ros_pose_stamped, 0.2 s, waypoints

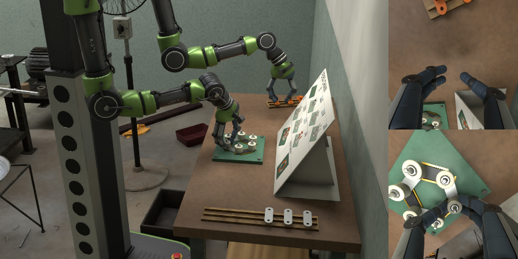R 397 69 41, 0 0 -100, -50 -87 0, 17, tips 0 -17 145, 12 17 147, -12 18 147. L 520 381 96, 0 0 -100, 100 0 0, 25, tips 0 22 145, 12 -20 146, -12 -21 147. Base. Camera 825 -1350 820, -32 84 -44, 94 35 -3
right_pose: {position: {x: 0.3971, y: 0.0695, z: 0.0410}, orientation: {x: 0.966, y: -0.258, z: 0.001, w: 0.001}}
right_gripper: {position: 0.0174}
right_thumb: {thumb_x: 0.0000, thumb_y: -0.0170, thumb_z: 0.1453}
right_index: {index_x: 0.0115, index_y: 0.0170, index_z: 0.1469}
right_middle: {middle_x: -0.0115, middle_y: 0.0179, middle_z: 0.1466}
left_pose: {position: {x: 0.5203, y: 0.3807, z: 0.0958}, orientation: {x: -0.707, y: -0.707, z: 0.002, w: 0.001}}
left_gripper: {position: 0.0250}
left_thumb: {thumb_x: 0.0000, thumb_y: 0.0216, thumb_z: 0.1455}
left_index: {index_x: 0.0115, index_y: -0.0203, index_z: 0.1464}
left_middle: {middle_x: -0.0115, middle_y: -0.0208, middle_z: 0.1470}
base: {forward: 0.0000, left: 0.0000, turn_left: 0.000}

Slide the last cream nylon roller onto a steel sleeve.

right_pose: {position: {x: 0.3975, y: 0.0694, z: 0.0414}, orientation: {x: 0.966, y: -0.258, z: 0.001, w: 0.001}}
right_gripper: {position: 0.0036}
right_thumb: {thumb_x: 0.0000, thumb_y: -0.0160, thumb_z: 0.1453}
right_index: {index_x: 0.0115, index_y: 0.0160, index_z: 0.1469}
right_middle: {middle_x: -0.0115, middle_y: 0.0169, middle_z: 0.1466}
left_pose: {position: {x: 0.5204, y: 0.3809, z: 0.0956}, orientation: {x: -0.707, y: -0.707, z: 0.002, w: 0.001}}
left_thumb: {thumb_x: 0.0000, thumb_y: 0.0217, thumb_z: 0.1456}
left_index: {index_x: 0.0115, index_y: -0.0200, index_z: 0.1465}
left_middle: {middle_x: -0.0115, middle_y: -0.0207, middle_z: 0.1471}
